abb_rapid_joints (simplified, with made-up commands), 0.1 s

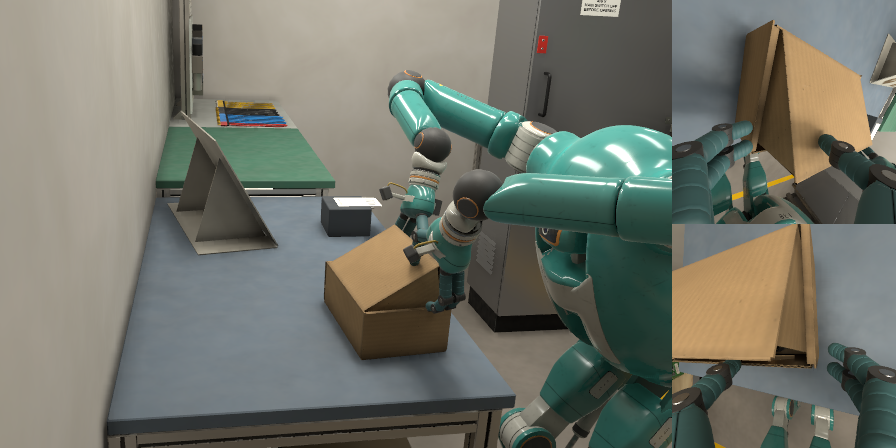R joints 128 74 -93 135 -98 57 5, 437 -79 92, 29 31 -90, 3 -95 -32, 95, tips 0 -56 145, 12 56 147, -12 56 147. L joints 120 84 -87 115 -55 53 -31, 474 115 127, 2 -58 -81, 19 -79 58, 70, tips 0 46 142, 12 -41 144, -12 -42 144. Torso joints 371. Base. Camera 915 1091 566, -26 -91 -31, -96 26 5
T_ROB_R: MoveAbsJ [128.4,74.0,-92.6,135.4,-98.3,56.6,5.4], v10, fine, tool0;
T_ROB_R: g_MoveTo 94.7;
T_ROB_R: Set_thumb [0.0,-56.0,145.2];
T_ROB_R: Set_index [11.5,55.8,146.9];
T_ROB_R: Set_middle [-11.5,55.8,146.7];
T_ROB_L: MoveAbsJ [120.0,83.8,-87.1,115.4,-55.4,52.6,-30.8], v10, fine, tool0;
T_ROB_L: g_MoveTo 70.0;
T_ROB_L: Set_thumb [0.0,45.6,141.9];
T_ROB_L: Set_index [11.5,-41.4,144.0];
T_ROB_L: Set_middle [-11.5,-41.6,143.8];
Set_torso [370.8];
Set_base [0.0,0.0,0.0];

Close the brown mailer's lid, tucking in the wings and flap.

T_ROB_R: MoveAbsJ [129.1,79.6,-91.6,137.5,-94.8,57.1,1.4], v300, fine, tool0;
T_ROB_R: g_MoveTo 103.3;
T_ROB_R: Set_thumb [0.0,-61.0,145.2];
T_ROB_R: Set_index [11.5,59.1,146.8];
T_ROB_R: Set_middle [-11.5,59.2,146.7];
T_ROB_L: MoveAbsJ [118.1,84.3,-87.9,117.9,-57.6,50.1,-30.2], v150, fine, tool0;
T_ROB_L: g_MoveTo 68.2;
T_ROB_L: Set_thumb [0.0,43.9,141.8];
T_ROB_L: Set_middle [-11.5,-42.4,143.8];
Set_base [0.0,-0.1,0.0];
